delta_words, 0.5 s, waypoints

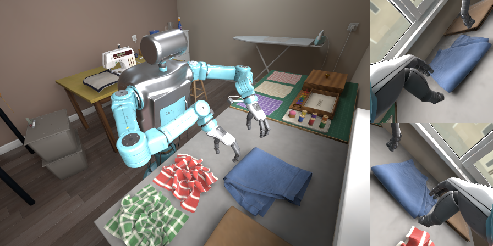R 135 544 520, 8 99 -7, 78 -11 -61, 65, tips 15 7 124, 21 87 125, 4 87 125. L 302 544 663, 5 99 -9, -47 10 88, 64, tips 15 -7 124, 21 -86 126, 4 -86 126. Base. Camera 1461, -4 58 81, 100 7 0

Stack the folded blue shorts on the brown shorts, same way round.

R right 14 down 36 near 5 cw 1 tipright 1 close 11t501511499i499493499m500496500 L left 8 down 35 near 20 tipnear 1 ccw 3 tipright 1 close 8t501492500i500505500m500504500
